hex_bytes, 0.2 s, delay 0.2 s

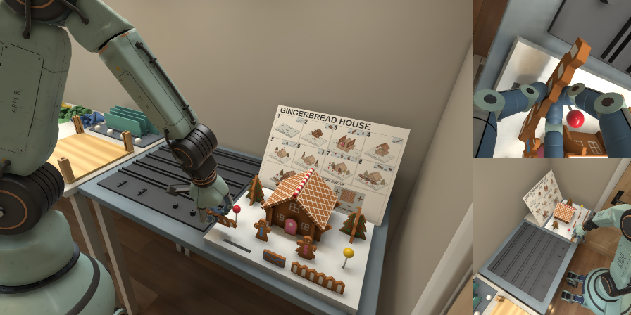R -50 490 562, 14 95 26, 48 -30 82, 4, tips 0 -13 146, 6 5 144, -6 5 144. Base. Camera 573, 0 49 87, 100 -1 0

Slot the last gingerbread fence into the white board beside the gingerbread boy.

6E47A48457F37F6810FFF800800800800800800800800800800800800
